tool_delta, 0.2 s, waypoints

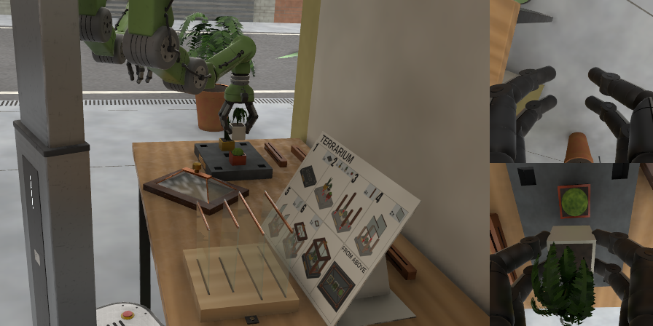R 7 536 1713, 0 100 -1, -97 0 -24, 39, tips 18 -27 146, 18 28 146, -18 28 146, -18 -27 146. L -372 469 2071, 0 100 0, -62 0 78, 33, tips 18 25 146, 18 -24 147, -18 -24 147, -18 25 147. Base. Camera 672, 2 36 93, 100 -6 0

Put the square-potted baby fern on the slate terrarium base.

R476509532500499496485t500516495i500476492m500476492r500524492 L500500500500500500501t500501500i500500500m500500500r500500500 B500500500
